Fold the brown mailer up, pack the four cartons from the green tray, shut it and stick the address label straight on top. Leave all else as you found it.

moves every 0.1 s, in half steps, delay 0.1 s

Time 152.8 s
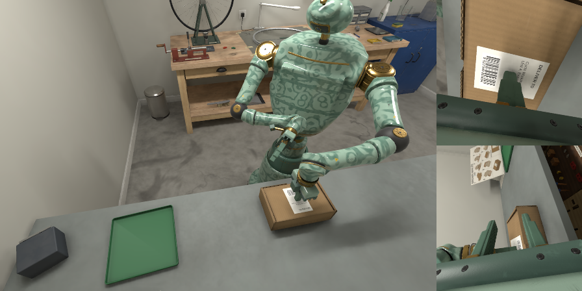C546 R558671395442526423493593536044e524660468 L574687355500600500517500402000e644625373

L502508501
hold
hold
L512464502500498500510
L524424502500496500531
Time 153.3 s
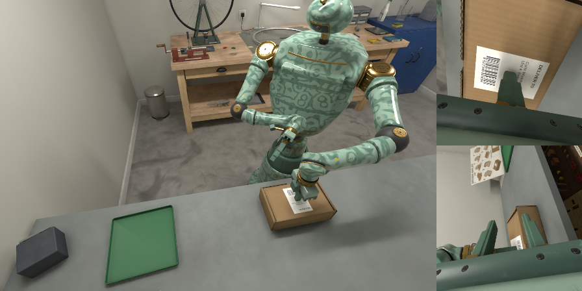C546 R558671395442526423493593536044e524660468 L574687355500600500518500402000e644625373

L554410501500492500500
L581426503500488500524
L597436504501486498500
L595442505503486500516
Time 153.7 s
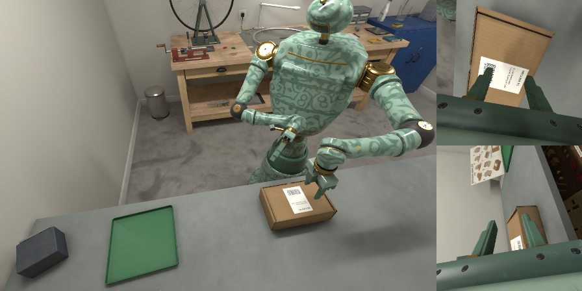C546 R558671395442526423493593536044e524660468 L587671355500600499524499403055e656616370

L583448505503486500500
L570456504501488498509
L553466503501492498500
L540476502501494498500
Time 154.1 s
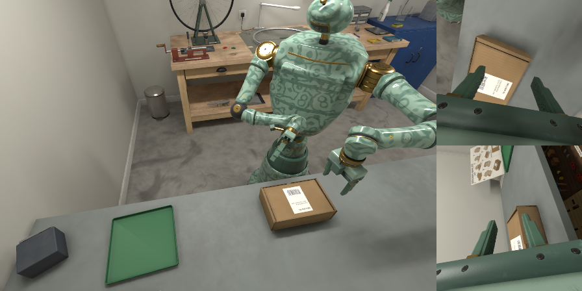C546 R558671395442526423493593536044e524660468 L603661356500600499533500405080e673610370

L523486501
hold
hold
hold
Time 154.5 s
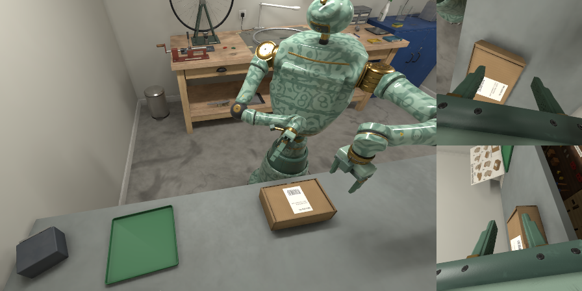C546 R558671395442526423493593536044e524660468 L607659356500600500534500406080e678608371

hold
hold
hold
hold
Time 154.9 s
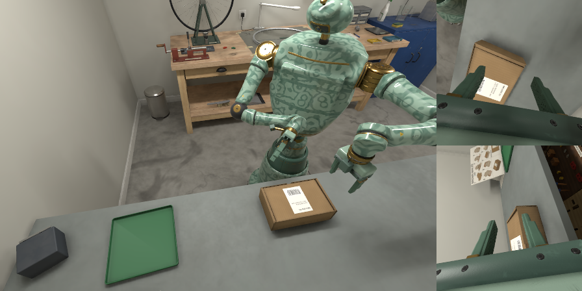C546 R558671395442526423493593536044e524660468 L607659356500600500534500406080e678608371

hold
hold
hold
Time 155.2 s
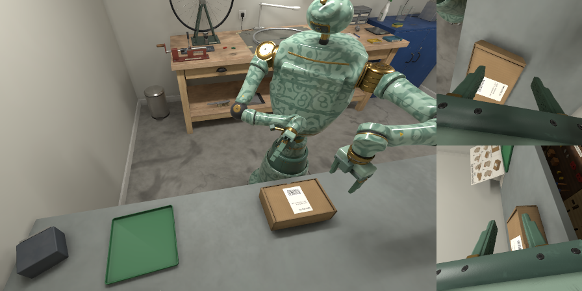C546 R558671395442526423493593536044e524660468 L607659356500600500534500406080e678608371

hold
hold
L502500501
done
